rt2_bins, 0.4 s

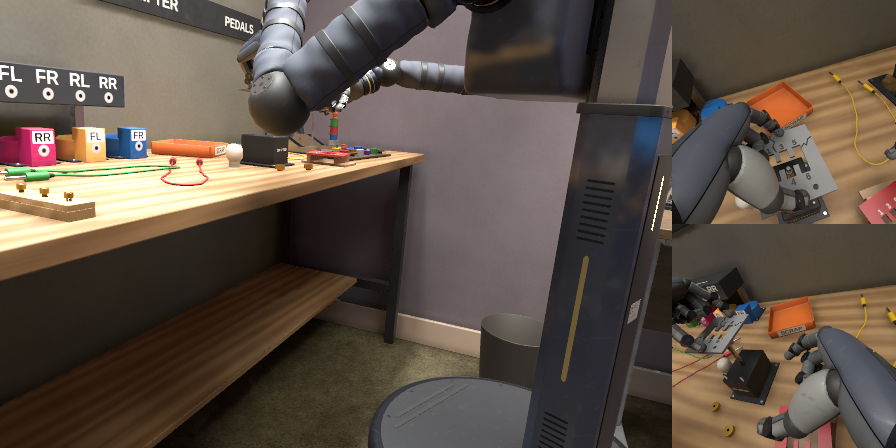R 562 40 893, -33 75 -57, 91 41 0, 53, tips 15 1 124, 15 93 125, 6 44 74, -10 40 66, -21 39 60. L 567 201 929, 20 -42 -89, -91 -42 0, 48, tips 16 -5 124, 15 -91 125, 6 -44 63, -10 -43 56, -22 -42 51. Base. Camera -369 846 882, 71 -67 -22, -67 -74 7

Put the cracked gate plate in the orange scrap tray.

0 128 128 128 128 128 128 115 128 128 128 128 128 128 128 128 128 128 128 128 128 128 128 133 129 129 128 128 129 168 128 128 128 128 128 128 128 128 128 128 128 128 128 128 128 128 128 128
